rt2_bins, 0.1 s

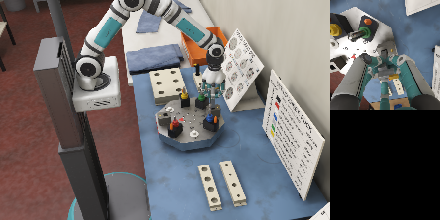R 593 -67 205, -2 1 -100, 31 -95 -1, 15, tips 0 -16 145, 14 -4 146, 9 12 145, -10 12 146, -17 -5 146. Base. Camera 245 -1310 1192, 7 77 -64, 99 -15 -6

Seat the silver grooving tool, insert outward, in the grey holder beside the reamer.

0 128 128 127 127 128 128 254 128 128 128 128 128 128 128 129 129 128 128 128 128 128 128 128 128 128
